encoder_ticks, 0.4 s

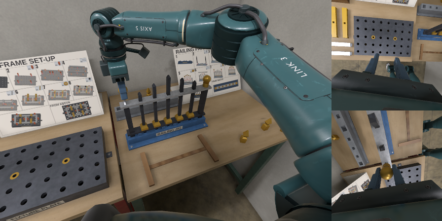R joints 103 10 -101 62 -74 88 141, 558 -46 265, 0 0 -100, -100 1 0, 31. L joints 138 71 -117 130 -81 82 47, 386 268 332, 34 -6 -94, -17 -99 0, 43. Torso joints 414. Base. Head -21 42. Camera 108 -30 568, 69 -26 -67, -35 -94 0
3223,2165,897,2756,1201,3053,3650,31,3621,2860,718,3526,1123,2979,2580,43,414,0,0,2048,1812,2526

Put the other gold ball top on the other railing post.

3212,2169,894,2766,1194,3037,3650,0,3621,2860,718,3526,1123,2979,2580,43,414,0,0,2048,1813,2526
